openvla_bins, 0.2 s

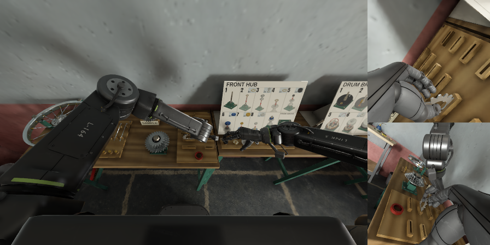R 223 97 553, -42 56 72, -85 -52 -10, 81, tips 13 -10 103, 20 89 104, 5 87 105, -8 34 56, -18 33 50. L 42 64 655, -20 60 77, 0 79 -61, 18, tips 13 -24 104, 20 -55 105, 5 -55 105, -9 -33 55, -18 -33 50. Base. Head 0 52. Camera 1474, 0 -61 -79

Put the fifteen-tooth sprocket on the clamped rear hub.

128 128 128 128 128 128 255 128 128 128 128 128 128 128 128 128 128 128 128 128 128 128 128 128 128 128 128 128 54 128 127 128 128 129 128 128 129 128 128 128 128 128 128 128 128 128 128 128 128
